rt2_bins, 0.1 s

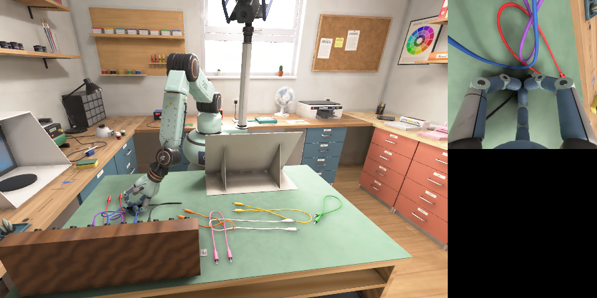R 454 -333 828, 7 -61 -79, -81 -50 31, 8, tips 0 -11 133, 10 6 134, -10 7 134. Base. Camera 1141 -69 1339, -92 12 -38, 13 99 1

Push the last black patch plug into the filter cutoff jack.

0 128 128 128 128 128 128 255 128 130 127 126 127 126 131 126 126 128 128 128
